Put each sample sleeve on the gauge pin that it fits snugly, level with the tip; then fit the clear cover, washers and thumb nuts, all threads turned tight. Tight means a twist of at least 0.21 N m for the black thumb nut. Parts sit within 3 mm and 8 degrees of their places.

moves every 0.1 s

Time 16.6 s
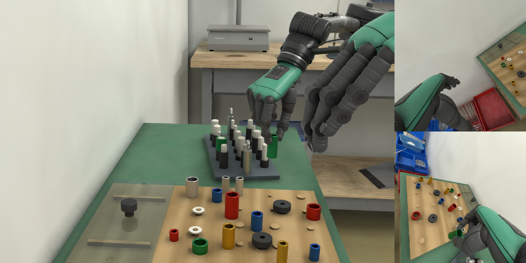C518 R534569457500600501423500436007t515531624i516561625m506545563r490542556l478541551e603526541 L540533347500600500600500499096t515512623i521394624m504394625r487393622l472396602e611533295

R489490554501498500500
R490492555
R489494555
R489497555500499500500
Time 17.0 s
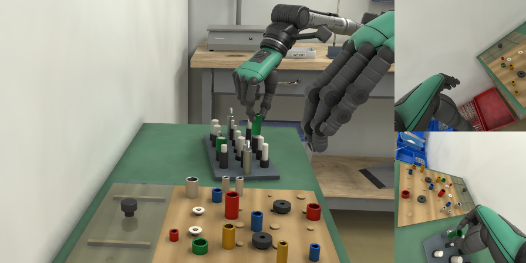C518 R529565481500600501424500435007t515531624i516561625m506545563r490542556l478542551e613531546 L540533347500600500600500499096t515512623i521394624m504394625r487393622l472396602e611533295

R489502553500498500500
R490507551
R492512542501499499500
R494514532
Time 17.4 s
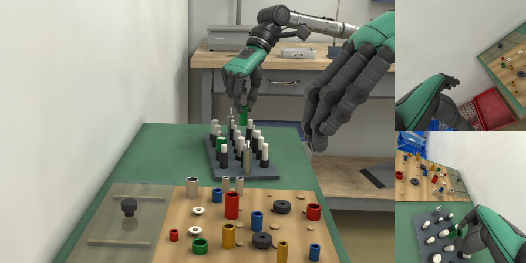C518 R525568502500600500426500433007t515531624i516561625m506545563r490542556l478542551e618535548 L540533347500600500600500499096t515512623i521394624m504394625r487393622l472396602e611533295

R496512521
R498508512
R499504505
hold
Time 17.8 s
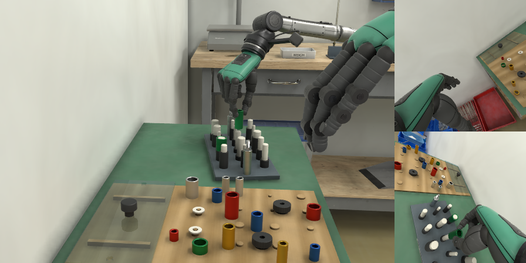C518 R523572508500600500426500433007t515531624i516561625m506545563r490542556l478542551e619536548 L540533347500600500600500499096t515512623i521394624m504394625r487393622l472396602e611533295

hold
hold
R500501499501500499500
R499503499502500498500
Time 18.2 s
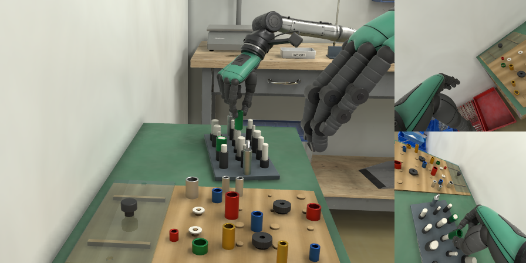C518 R523572508501600501426502433007t515531624i516561625m506545563r490542556l478542551e619536548 L540533347500600500600500499096t515512623i521394624m504394625r487393622l472396602e611533295

R499505499
R500508500
R501513500
R501517500
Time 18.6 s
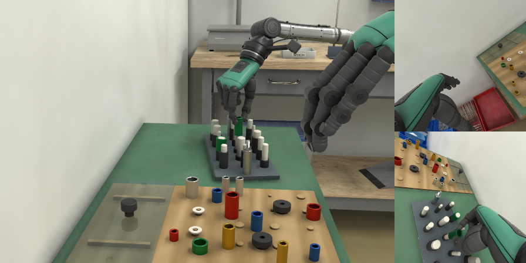C518 R523576508502600502426503433007t515531624i516561625m506545563r490542556l478542551e618536548 L540533347500600500600500499096t515512623i521394624m504394625r487393622l472396602e611533295

R500518500
R500517500
R500513500
R501510500
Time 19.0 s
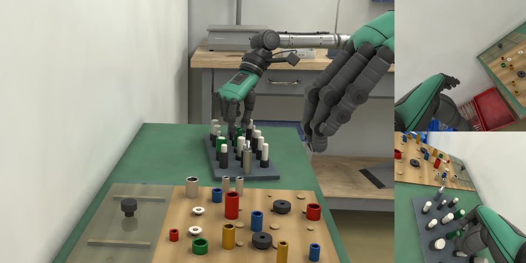C518 R523583508502600502426503433007t516531624i516561625m506545563r490542556l478542551e618537548 L540533347500600500600500499096t515512623i521394624m504394625r487393622l472396602e611533295

hold
hold
hold
R500500500500501500500t500507498i501493498
R500499500500502500500t500501500i500499500
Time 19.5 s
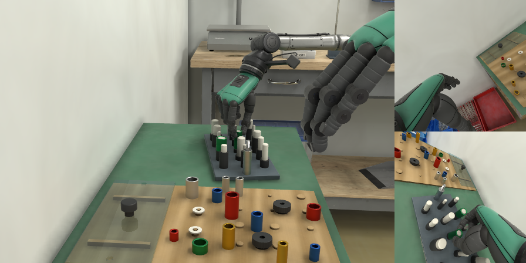C518 R523584508502600502425503433007t515531624i515561625m506545563r490542556l478542551e619537548 L540533347500600500600500499096t515512623i521394624m504394625r487393622l472396602e611533295

R500499500500503500500t500499500i500501500
R500498500500503500500t500498500i500501500
R500497500500502500500t500498500i500502500
R500493500t500497500i500502500
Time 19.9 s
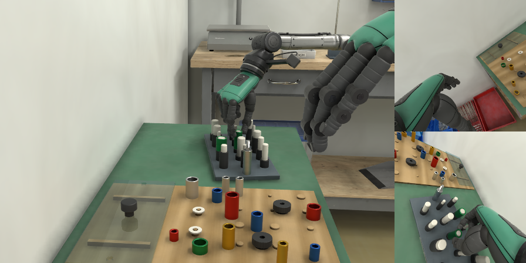C518 R523584508502600502423503436010t515529624i515563626m506545563r490542556l478542551e619537548 L540533347500600500600500499096t515512623i521394624m504394625r487393622l472396602e611533295

R500486498t500492500i500509500m500500502r500500503l500499501
R499480494t500491500i500510500m500497504r500499504l501498505
R498479481m500499507r501497504l500499504
R496481469m500500506r500499505l500499503e487489497 Le500500499
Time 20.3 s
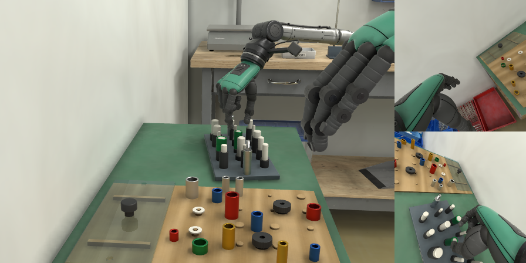C518 R522576503502600502423503436023t515520624i515573626m506543569r490540560l478540555e617536547 L540533347500600500600500499096t515512623i521394624m504394625r487393622l472396602e611533295

R494484459m500501506r500500504l500500502e482488496
R494488453500501501500i500501500m500500504r500500504e478488494
R495493450r500500502l501500502e476489493
R493492449499500501500r500500502e474486489
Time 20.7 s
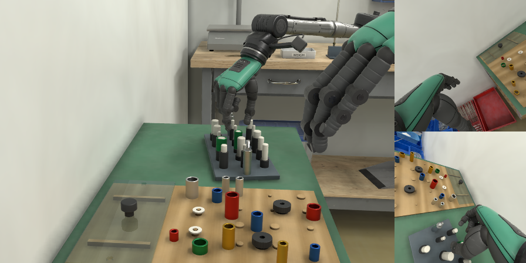C518 R520571482502600502423503437025t515519624i515574626m506543574r490540565l478540557e608531544 L540533347500600500600500499096t515512623i521394624m504394625r487393622l472396602e611534295

R494495449l500500502e472486487
R494496449l500500502e471485484
R494499449
R494502450499500501500
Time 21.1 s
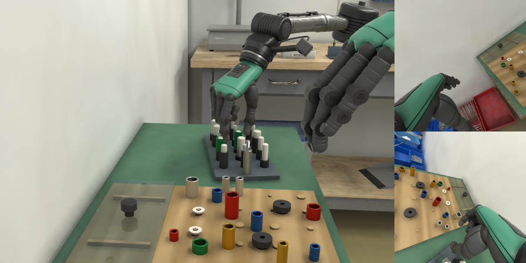C518 R518570463502600502423503437025t515519624i515574626m506543574r490541566l478539559e595524537 L540533347500600500600500499096t515512623i521394624m504394625r487393622l472396602e611534295

R494507450
R494511451e470492475
R495515454e472492474
R495518459
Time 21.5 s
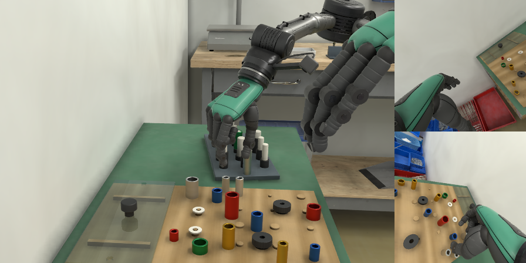C518 R515576440501600502423502437025t515519624i515574626m506543574r490541566l478539559e583521526 L540533347500600500600500499096t515512623i521394624m504394625r487393622l472396602e611534295

R496519467
R497517475
R499513484
R499507491
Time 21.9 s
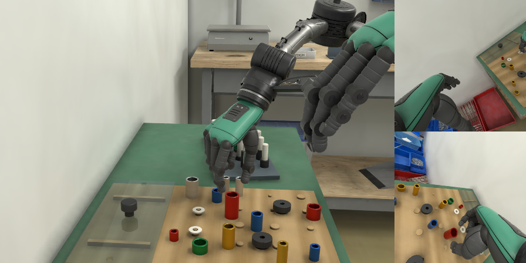C518 R514582430501600502422502437025t515519624i515574626m506543574r490541566l478539559e575522518 L540533347500600500600500499096t515512623i521394624m504394625r487393622l472396602e611534295

R500503496
R500501499500500501500
hold
hold
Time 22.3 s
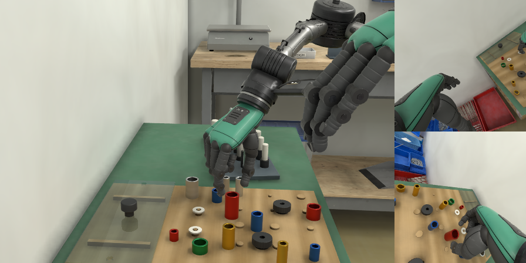C518 R514583429500600502422501437025t515519624i515574626m506543574r490541566l478539559e575522518 L540533347500600500600500499096t515512623i521394624m504394625r487393622l472396602e611534295

R500506500t500503500i500496500
R500512500t500505500i500494500
R501512500t500505500i500494500
R501509500t500504500i500494500e500500500
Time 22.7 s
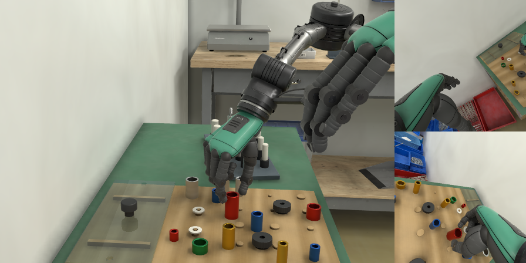C518 R514587429500600502422501437017t515524624i515569626m506543574r490541566l478539559e574524517 L540533347500600500600500499096t515512623i521394624m504394625r487393622l472396602e611534295

Rt500504500i500494500
Rt500504500i500494500
Rt500504500i500494500
Rt500502500i500497500
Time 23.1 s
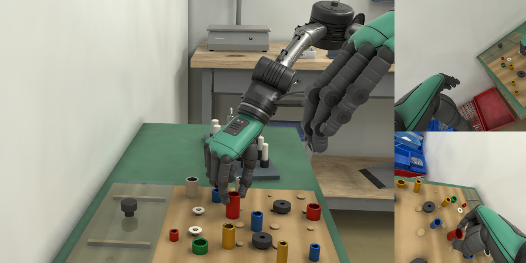C518 R514588429500600502422501437012t515526625i515563626m506543574r490541566l478539559e574523517 L540533347500600500600500499096t515512623i521394624m504394625r487393622l472396602e611533295

Rt500505499i501493498
Rt501511497i502489496m500500497r500500497l501500498
Rt501515496i502485495
R500497500m500500497r500500497l501500497
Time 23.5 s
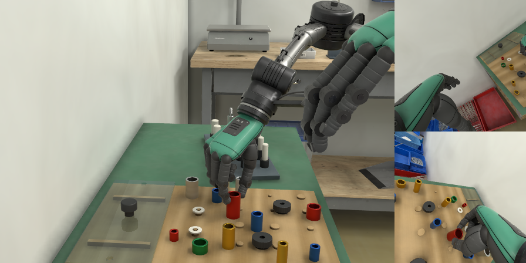C518 R514588429500600502422501437010t515527624i516562625m506543571r490541563l479540558e574523517 L540533347500600500600500499096t515512623i521394624m504394625r487393622l472396602e611533295

R500493502t501515496i502485495m500500497r500500497
R501484508m500500497l501500498
R503476517m500500497r500500497l500500498
R504470529499500500500
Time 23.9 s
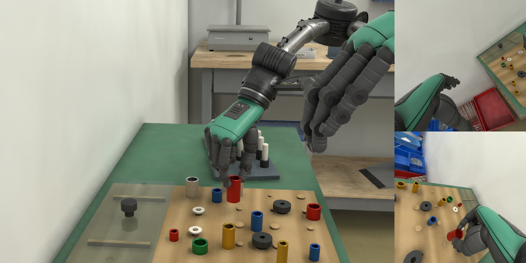C518 R515580434500600501422501437010t515527624i515562625m507544568r490540560l479540555e577522520 L540533347500600500600500499096t515512623i521394624m504394625r487393622l472396602e611533295

R506470539m500500497r500501497l500500498
R507473546500499500500e531499529 Le500500499
R508478550m500500497r500501498l500501498e533501527
R508482552
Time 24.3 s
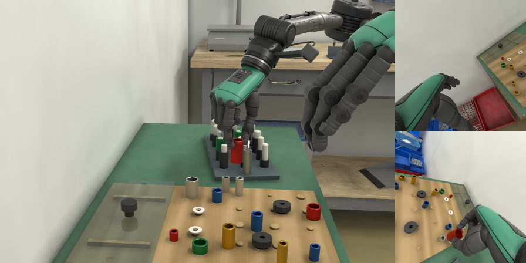C518 R517569454499600501423500436010t515527624i515562625m507544565r490541558l478540553e590522533 L540533347500600500600500499096t515512623i521394624m504394625r487393622l472396602e611533295

R508485553500499499500m500501498r500501498l500501498
R509490554500498499500
R508493555
R508499554
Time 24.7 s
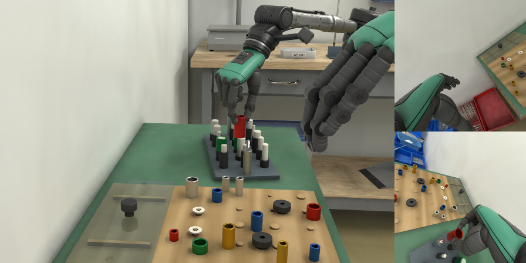C518 R521565478500600500424500435011t515527624i515562625m507545563r490542556l478541551e604528542 L540533347500600500600500499096t515512623i521394624m504394625r487393622l472396602e611533295

R508505550501499500500
R507511541
R505514532
R503512521
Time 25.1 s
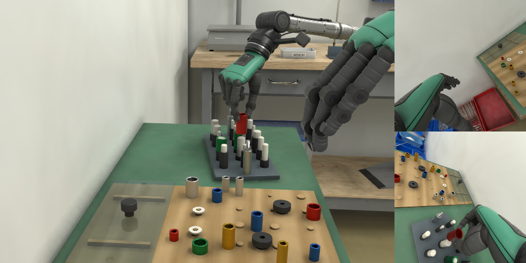C518 R523570494499600500425500434011t515527624i515562625m507545563r490542556l478541551e615533547 L540533347500600500600500499096t515512623i521394624m504394625r487393622l472396602e611533295

R502508512
R501504505
hold
hold
R500501499500500499500
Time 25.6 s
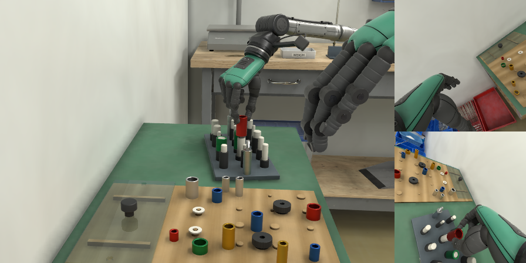C518 R523572496500600501425500434011t515527624i515562625m507545563r490542556l478541551e616534547 L540533347500600500600500499096t515512623i521394624m504394625r487393622l472396602e611533295

R500503499500500498500
R500506500
R500508500
R500513500
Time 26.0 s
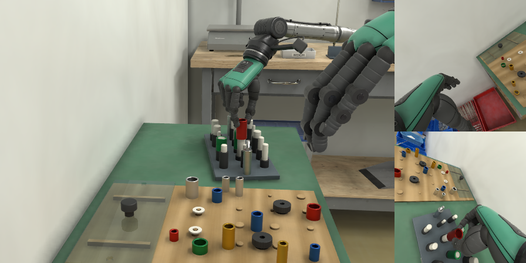C518 R523574496501600501425501434011t515527624i515562625m507545563r490542556l478541551e616535547 L540533347500600500600500499096t515512623i521394624m504394625r487393622l472396602e611533295

R500517500
R500518500
R501517500
R501514500
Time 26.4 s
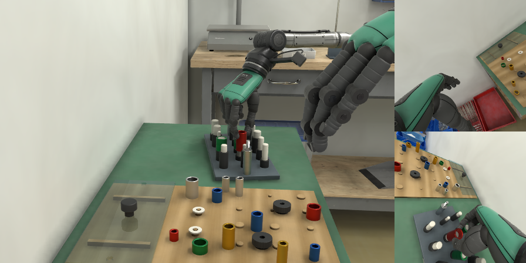C518 R523582496501600501425502434011t515527624i515562625m507545563r490542556l478541551e616536547 L540533347500600500600500499096t515512623i521394624m504394625r487393622l472396602e611533295

R501510500
hold
R500501500
hold
hold
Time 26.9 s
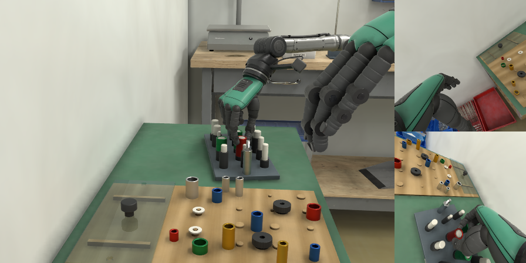C518 R523584496501600501425501434011t515527624i515562625m507545563r490542556l478541551e616536547 L540533347500600500600500499096t515512623i521394624m504394625r487393622l472396602e611533295

R500500500500501500500t500511497i502489497r499501500l500501500
R500500500500502500500t500504499i501496499r500501500
R500499500500503500500t500499500i500501500r500499500l500499500
R500499500500503500500t500499500r500499500l500499500
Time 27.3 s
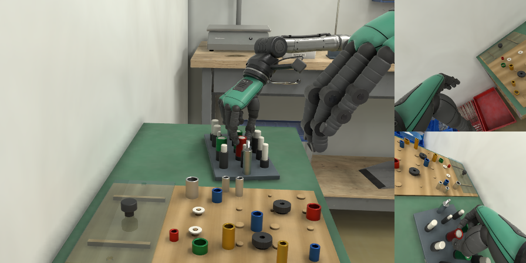C518 R523584496501600501423502436013t515526624i516563626m507545563r490542556l478541551e616536547 L540533347500600500600500499096t515512623i521394624m504394625r487393622l472396602e611533295

R500497500500502500500t500498500i499502500
R500494500t500498500i499502500
R500486497t501495500i500507500m500500502r500500501l501500501
R500480493t500496500m500499505r500499504
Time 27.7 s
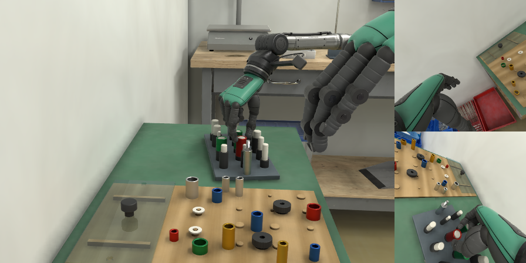C518 R523581496501600501422502437017t515523624i515566626m507545564r490542556l478541551e616536547 L540533347500600500600500499096t515512623i521394624m504394625r487393622l472396602e611533295

R501479480t500499500i500504500m500499504l501499505e492491498
R502483466t500502500m500499507r500499507l500499504e486489497
R502488455t500502500m499500506e480488495
R502494450500501500500m500500502r500500504l500500502e477489492
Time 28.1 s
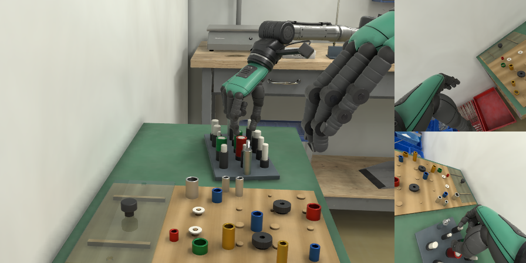C518 R524574483502600501422502437019t515523624i515570626m507543571r490540563l478540556e611532545 L541533347500600500600500499096t515512623i521394624m504394625r487393622l472396602e611533295

R502495448m500500502r500500502e474487489
R503497447m500500502r500500502l500500502e472486487
R503499447e470485484
R503500447l500500502
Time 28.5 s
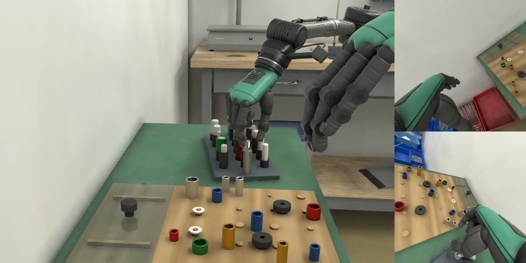C518 R525573463501600501421502438019t515523624i515570626m506543573r490540566l478540558e599526539 L540533347500600500600500499096t515512623i521394624m504394625r487393622l472396602e611533295

R502499448l501500501
R502499448499501501500l501500501
R503499448e469484470
R503499447
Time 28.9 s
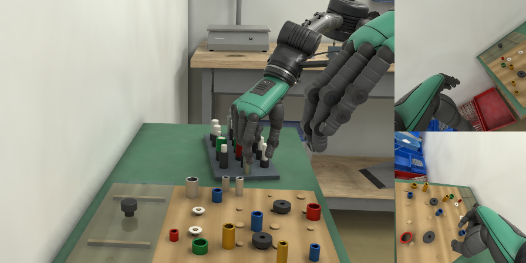C518 R527573438501600501421502439019t515523624i515570626m506543574r490540566l479540559e585520528 L540533347500600499600500499096t515512623i521394624m504394625r487393622l472396602e611533295

R502500447
R503502448
R502503448e474492458
R502505449e477491454
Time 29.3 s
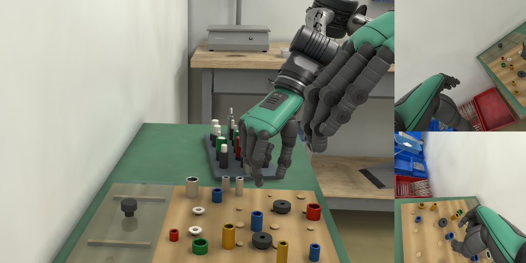C518 R528574415501600501421502439019t515523624i515570626m506543574r490540566l479540559e572516511 L540533347500600499600500499096t515512623i521394624m504394625r487393622l472396602e611533295

R502509451500501501500 Le501498499
R503513454
R502515462
R502515472
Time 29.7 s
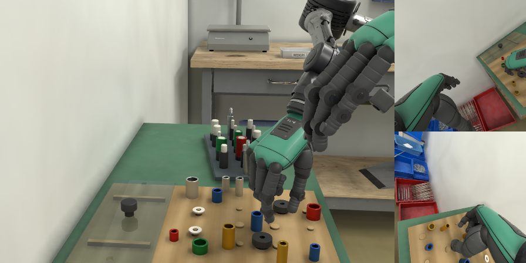C518 R529579395500600502420501440019t515523624i515570626m506543574r490540566l479540559e565515492 L540533347500600500600500499096t515512623i521394624m504394625r487393622l472396602e611533295

R501512483
R500508491
R500503496
hold
